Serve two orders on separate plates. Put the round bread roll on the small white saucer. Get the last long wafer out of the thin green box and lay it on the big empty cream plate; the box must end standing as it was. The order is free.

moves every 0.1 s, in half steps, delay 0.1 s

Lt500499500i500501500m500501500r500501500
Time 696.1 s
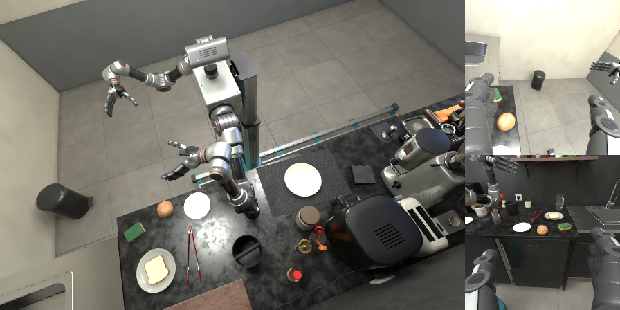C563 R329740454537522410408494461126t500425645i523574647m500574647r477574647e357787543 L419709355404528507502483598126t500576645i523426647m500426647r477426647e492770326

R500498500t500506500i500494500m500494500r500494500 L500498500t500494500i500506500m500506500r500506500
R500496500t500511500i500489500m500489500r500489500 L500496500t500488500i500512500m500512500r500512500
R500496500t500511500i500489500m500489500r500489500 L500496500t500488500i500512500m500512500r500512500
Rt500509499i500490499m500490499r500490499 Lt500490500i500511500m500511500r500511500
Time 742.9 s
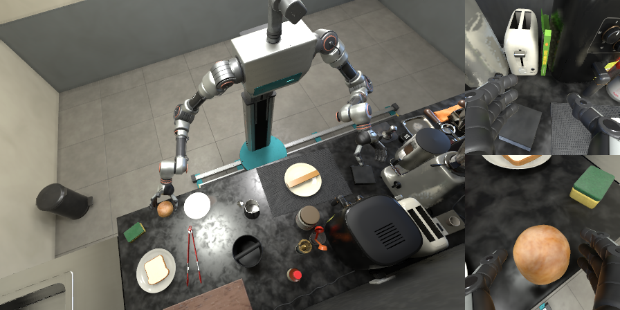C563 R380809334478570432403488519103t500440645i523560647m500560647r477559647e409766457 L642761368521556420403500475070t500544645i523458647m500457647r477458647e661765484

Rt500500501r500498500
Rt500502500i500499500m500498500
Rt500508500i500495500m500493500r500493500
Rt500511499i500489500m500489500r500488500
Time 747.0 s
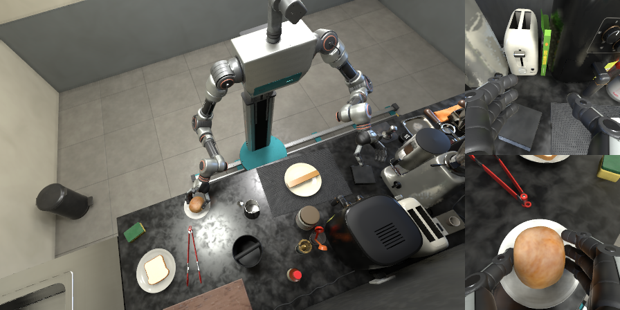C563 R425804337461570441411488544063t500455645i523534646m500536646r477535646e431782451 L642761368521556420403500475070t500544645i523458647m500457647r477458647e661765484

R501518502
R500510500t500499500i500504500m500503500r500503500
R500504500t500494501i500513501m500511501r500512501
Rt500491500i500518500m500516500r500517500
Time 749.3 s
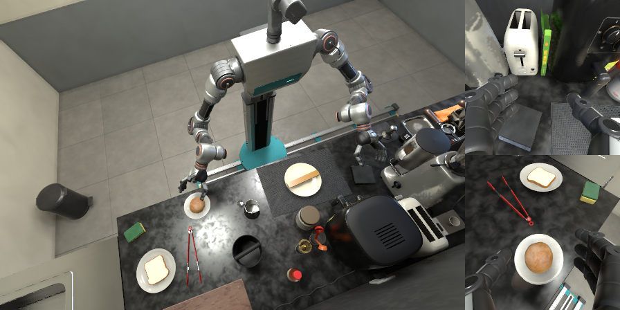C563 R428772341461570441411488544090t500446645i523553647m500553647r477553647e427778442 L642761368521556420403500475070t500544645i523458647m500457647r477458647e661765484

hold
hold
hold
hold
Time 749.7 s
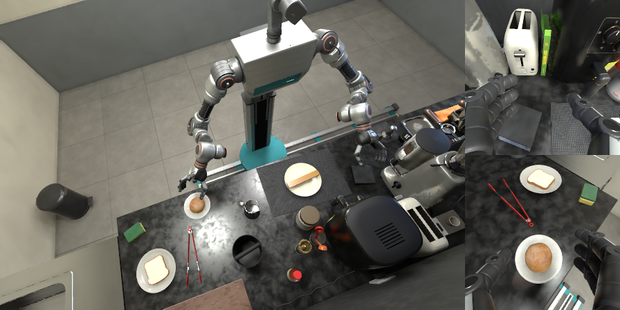C563 R428771341461570441411488544090t500446645i523553647m500553647r477553647e426778440 L642761368521556420403500475070t500544645i523458647m500457647r477458647e661766484

hold
hold
hold
hold
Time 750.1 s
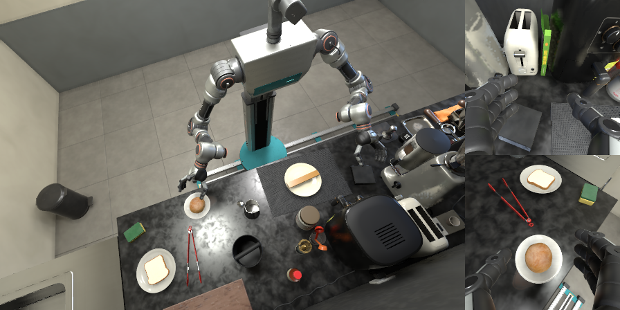C563 R428771341461570441411488544090t500446645i523553647m500553647r477553647e426778440 L642761368521556420403500475070t500544645i523458647m500457647r477458647e661766484

hold
hold
hold
hold
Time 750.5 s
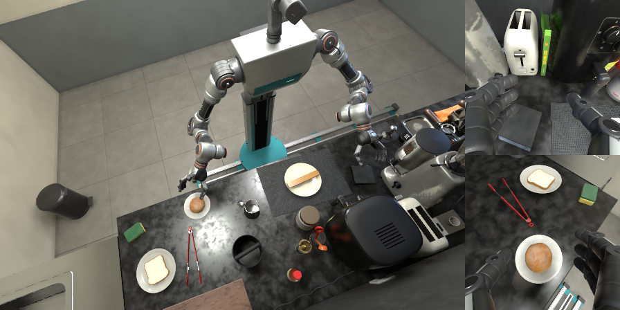C563 R428771341461570441411488544090t500446645i523553647m500553647r477553647e426778440 L642761368521556420403500475070t500544645i523458647m500457647r477458647e661766484

done
